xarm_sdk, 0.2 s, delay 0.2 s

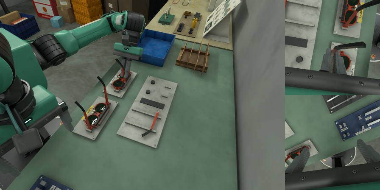R 524 -29 1019, 0 0 -100, 0 -100 0, 110. L 402 367 895, 13 -45 -88, -96 -27 -1, 7. Base. Camera 768 -49 1343, -38 58 -72, 81 58 5
right.set_servo_cartesian([523.8, -28.8, 1018.9, 179.9, 0.1, 0.0])
right.set_gripper_position(850)
left.set_servo_cartesian([402.2, 367.4, 895.4, -179.4, -27.8, -74.5])
left.set_gripper_position(53)
base.move(0.0, 0.0, 0.0)

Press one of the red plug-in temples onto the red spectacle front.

right.set_servo_cartesian([523.8, -28.5, 1018.9, 179.9, 0.1, 0.0])
left.set_servo_cartesian([367.2, 354.5, 878.5, -179.9, -37.8, -74.4])
left.set_gripper_position(0)
base.move(0.2, 0.0, 0.0)
